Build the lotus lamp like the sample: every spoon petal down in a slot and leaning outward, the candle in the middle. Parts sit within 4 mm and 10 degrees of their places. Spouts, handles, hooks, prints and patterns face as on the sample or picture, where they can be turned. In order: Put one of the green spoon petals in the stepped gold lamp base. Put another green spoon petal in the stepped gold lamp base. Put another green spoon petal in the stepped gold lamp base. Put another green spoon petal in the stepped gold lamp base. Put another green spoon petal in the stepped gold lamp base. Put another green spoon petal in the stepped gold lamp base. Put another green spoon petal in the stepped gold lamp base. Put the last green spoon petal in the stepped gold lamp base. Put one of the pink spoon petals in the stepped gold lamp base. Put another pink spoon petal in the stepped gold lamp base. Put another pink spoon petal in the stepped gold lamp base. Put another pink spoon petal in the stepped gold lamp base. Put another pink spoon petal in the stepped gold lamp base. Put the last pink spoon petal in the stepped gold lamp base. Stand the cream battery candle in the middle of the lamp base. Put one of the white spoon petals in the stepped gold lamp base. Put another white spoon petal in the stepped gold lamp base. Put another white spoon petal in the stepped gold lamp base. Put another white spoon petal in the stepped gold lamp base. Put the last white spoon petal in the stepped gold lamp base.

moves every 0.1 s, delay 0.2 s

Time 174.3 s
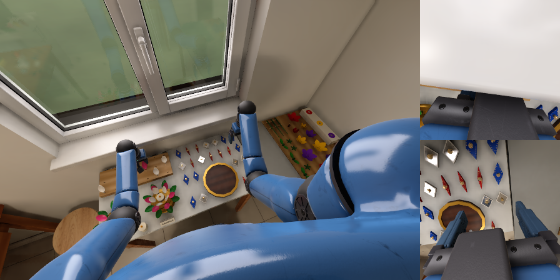C557 R540689376500600500594500534094e546646298 L405713351493598517594500535037e433643266

L500512500500500500500
L500506499501500500497
hold
L500500499500500500497
hold
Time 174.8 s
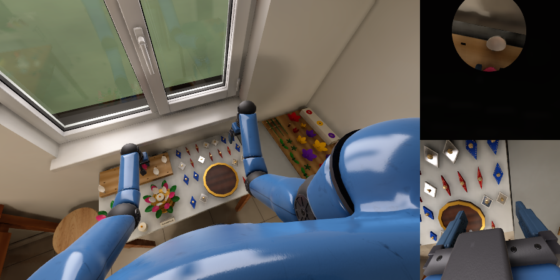C557 R540689376500600500594500534094e546646298 L405721351492598516593501536032e433642267

L500500500500500500497
hold
hold
L500500500500500500497
hold
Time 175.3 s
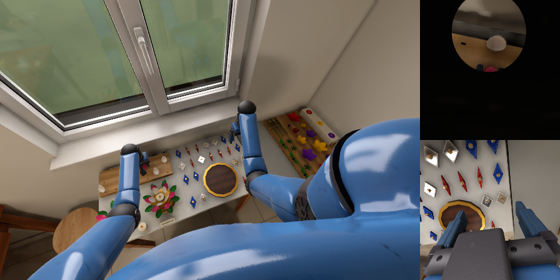C557 R540689376500600500594500534094e546646298 L405721351492598516593501536027e433642268

hold
L500498500500500500497
L500495500
L500490500
L499487499
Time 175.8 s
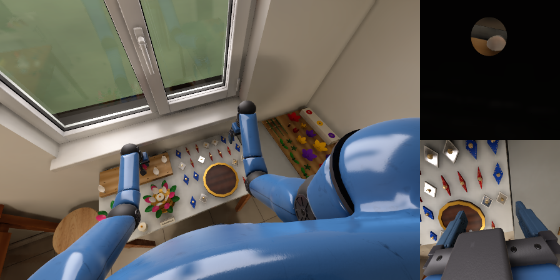C557 R540689376500600500594500534094e546646298 L405720351492598516593501536024e433642267

L495484489
L490482477
L484486463501499500500
L479491453502498500500
L478494448502498500500
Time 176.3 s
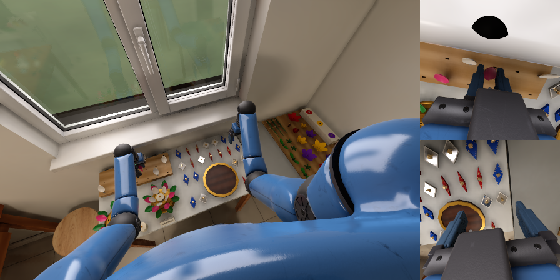C557 R540689376500600500594500534094e545646298 L401712341492598517593501537024e434647257

L478495447
L478496448501498501500
L477496449501498501500
L477496449501498501500
L478497450502498501500
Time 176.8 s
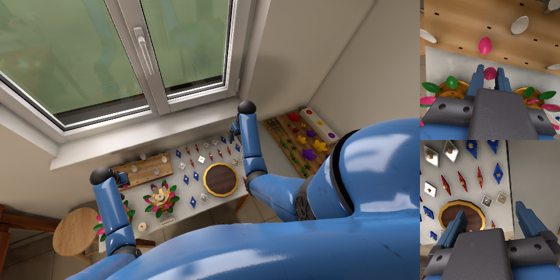C557 R540689376500600500594500534094e546646298 L389709313491598520592500540024e439653235

L481499454
L484501462501499500500
L490506479500499500500
L497510494
L500508500
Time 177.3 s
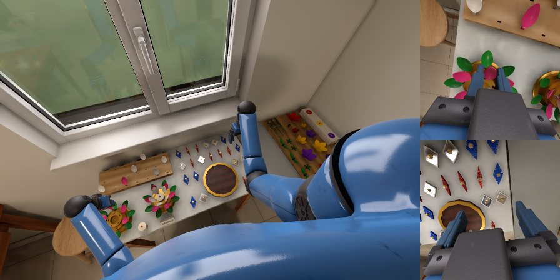C557 R540689376500600500594500534094e546646298 L380709292490597523591499542024e445654226

L500503500
hold
hold
L500503500502500501500
L500507501503500503500
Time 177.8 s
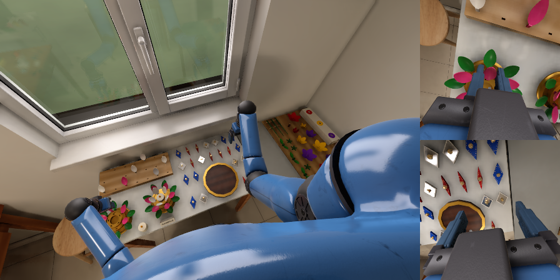C557 R540689376500600500594500534094e546646298 L379711291490597522591500542024e446654226

L500509500503500503500
L499508500
L499507500
L500507500501500500500
L500507500
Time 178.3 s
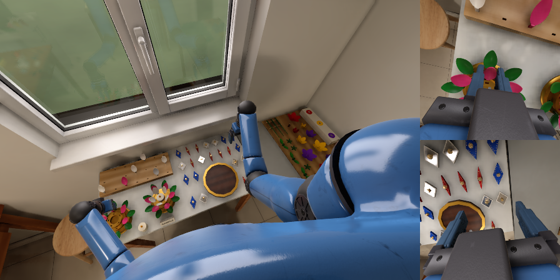C557 R540689376500600500594500534094e545646298 L379716291487596526591501542024e447654224

L500506500
hold
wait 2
L500500500500500500513
hold
hold
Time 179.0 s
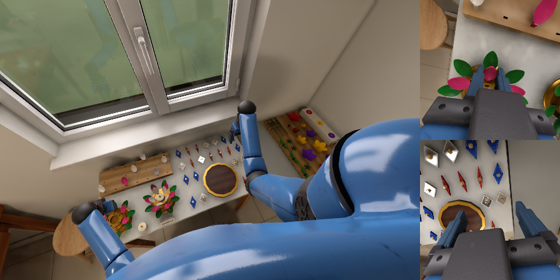C557 R540689376500600500594500534094e546646298 L379718292487595527591501542024e447654224

hold
hold
hold
L500494500
L501486500
L502478509498500499500
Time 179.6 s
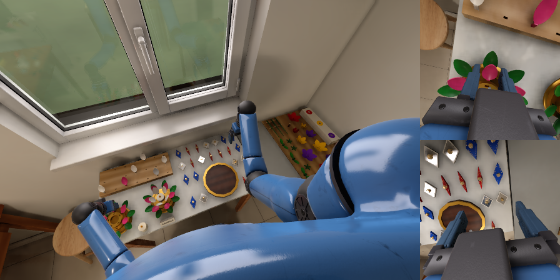C557 R540689376500600500594500534094e546646298 L379717292487595527591501542037e448654224

L503472525494501497500
L504476541491503496500
L506489552488504495500
L506499556487504494500
L506502555488503494500
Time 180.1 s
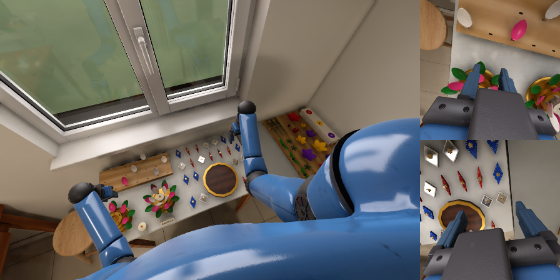C557 R540689376500600500594500534094e545646298 L381706308493599515592501538037e436652238

L505505542491502496500
L503510523495502498500
L502511507
L501505500
L500501499
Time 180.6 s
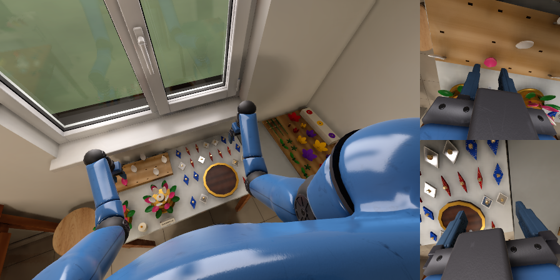C557 R540689376500600500594500534094e546646298 L383710326500600500594500534037e425645258

hold
hold
L500506500
L500512500499499500500
L500516500
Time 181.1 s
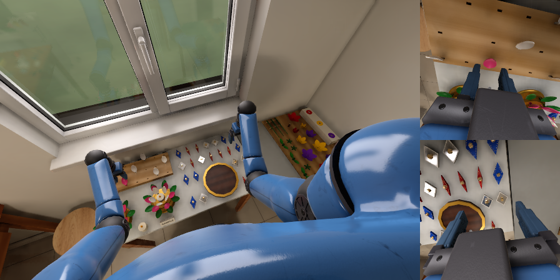C557 R540689376500600500594500534094e546646298 L383712326500600500594500534037e426645259

L500518500500500501497
L500517500
L500513500
L500506500
L500501499500500500497
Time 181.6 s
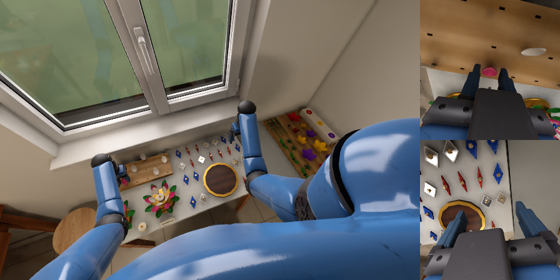C557 R540689376500600500594500534094e546646298 L383720327499600499594501535034e425644260

hold
L500500500500500500497
hold
L500500500500500500497
hold
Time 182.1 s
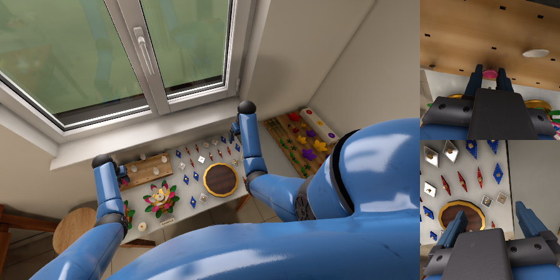C557 R540689376500600500594500534094e546646298 L383721327499600499594501535029e425644261

hold
L500500500500500500497
hold
hold
hold
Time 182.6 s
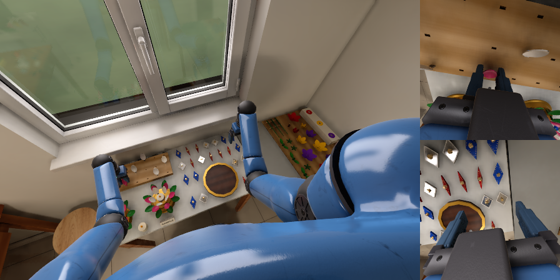C557 R540689376500600500594500534094e546646298 L383721327499600499594501535026e425644261

L500497500
L500494500500500500497
L500491500
L500486500500499500500
L500474499500497500500
L500465495500492500500
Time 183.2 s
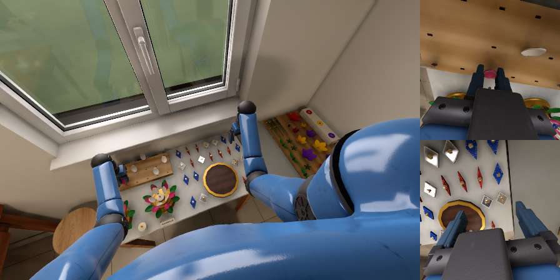C557 R540689376500600500594500534094e546646298 L383718327499600499594501535024e425644260

L501469487501481500500
L503480480501471500500
L503490477500466500500
L503497476500465500500
L503500476500465500500
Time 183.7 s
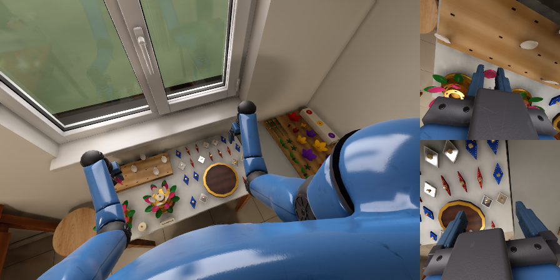C557 R540689376500600500594500534094e546646298 L384704320499600500576501565024e429648252

L503500476501465500500
L503500477501465501500
L503500477500465501500
L503500476500465500500
L503500476500465500500
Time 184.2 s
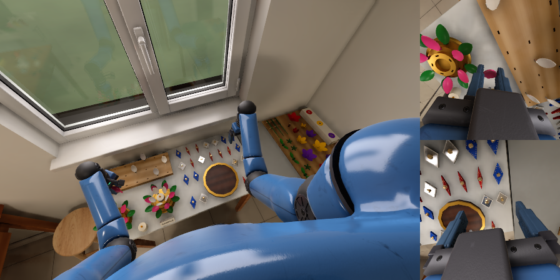C557 R540689376500600500594500534094e546646298 L386704307497600500519500598024e434652242

L502500477500465501500
L502500477500465501500
L503500477499465500500
L503500477499465500500
L503500477500465501500
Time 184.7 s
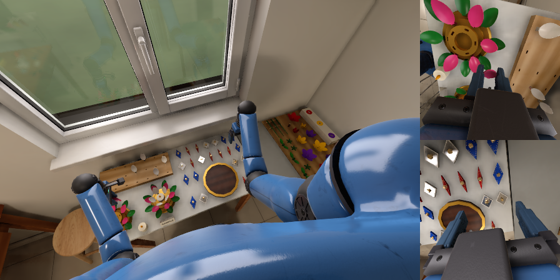C557 R540689376500600500594500534094e546646298 L387704294497600498453500588024e440653233

L503500476500465501500
L503500476499465500500
L503500476499465500500
L504500476499465501500
L503500477499465501500
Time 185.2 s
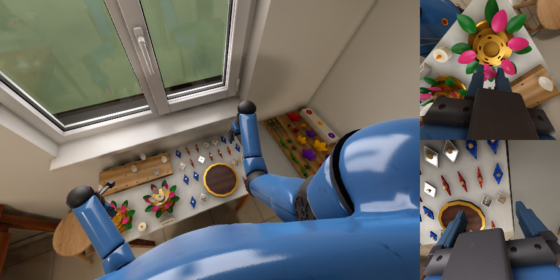C557 R540689376500600500594500534094e546646298 L389704283498600496411500546024e445654227

L503500477499466500500
L503502477499466500500
L503511480499470500500
L503519484499476500500
L501519491500487500500
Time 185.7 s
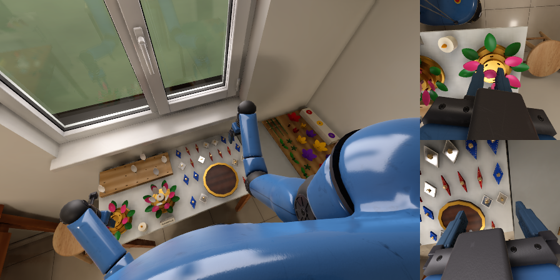C557 R540689376500600500594500534094e546646298 L391705269501600494403500475024e452654221

L500515498500496500500
L500508500
hold
L501500500
hold
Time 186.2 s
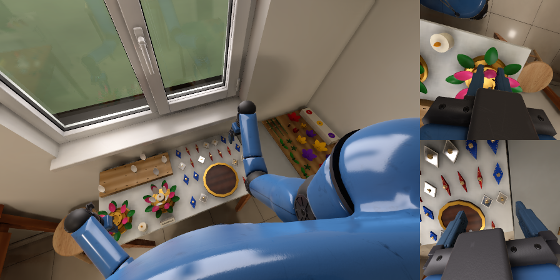C557 R540689376500600500594500534094e546646298 L391713265502600494409500458024e453654220

L500500500
L500503500
L500507500501499499500
L500509500
L500509501
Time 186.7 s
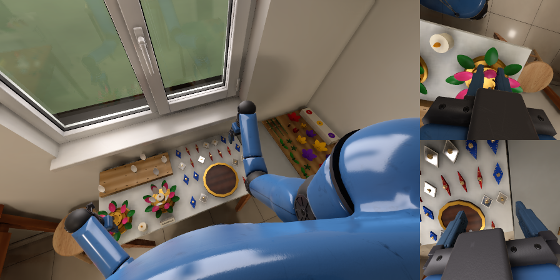C557 R540689376500600500594500534094e546646298 L392714265503600494409500458024e453654220

L500508500
L500506500
L500504500
hold
hold
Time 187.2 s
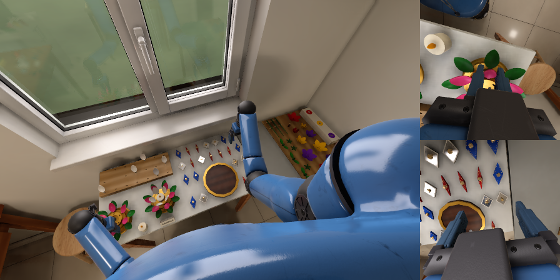C557 R540689376500600500594500534094e546646298 L392718265503600495409501458024e453654220

L500499500500500500513
hold
L500500500
hold
hold
hold
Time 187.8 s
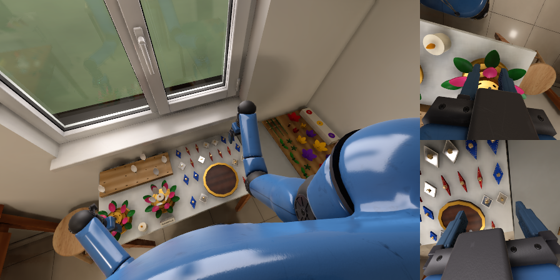C557 R540689376500600500594500534094e546646298 L391718265503600494409501458037e453654220

L500498500
L501490500500501500500
L503482500500505500500
L509479501501516501500
L516480503501527501500
L520487504501532500500
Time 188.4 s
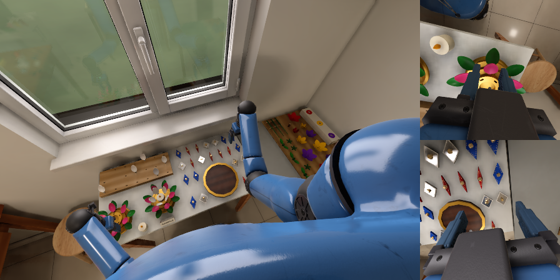C557 R540689376500600500594500534094e546646298 L393712266502600495405500469037e455653219

L521496504501534500515
L521500504501535500500
L521500505501535499500
L521500504501535499500
L521500504502535499500
